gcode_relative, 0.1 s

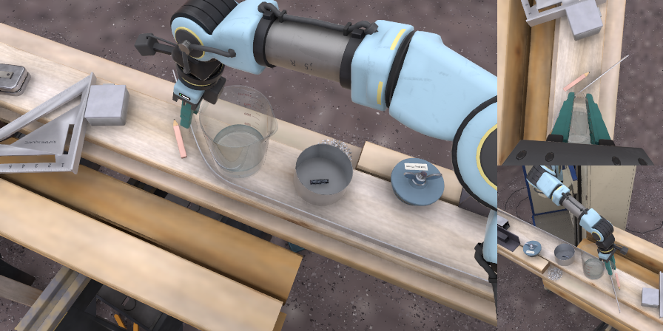R 840 40 996, 18 18 -97, 70 -71 0, 22. Camera 425 82 1599, 42 -15 -90, -37 -93 -2

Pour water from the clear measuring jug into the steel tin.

G91 G1 X0.0 Y0.0 Z2.0 A0.0 B0.0 C0.0 S0.3
